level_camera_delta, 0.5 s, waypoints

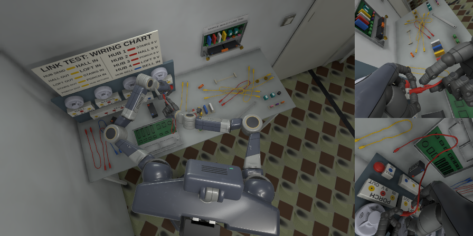R -95 1174 553, -55 -1 84, -23 97 -13, 16, tips 15 25 124, 15 68 125, 6 44 74, -10 40 66, -21 39 59. L -118 1185 592, -13 98 -13, -79 -18 -59, 0, tips 17 -36 106, 23 -55 107, 6 -45 63, -10 -43 56, -22 -42 51. Base. Camera 1474, -3 93 36, 100 3 0

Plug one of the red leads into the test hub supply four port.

R496500511500500500500t500500500i501501500m500500500r500500500l500500500 L500500500t504489494i498511493m500500500r500501500l501501500 B500500500
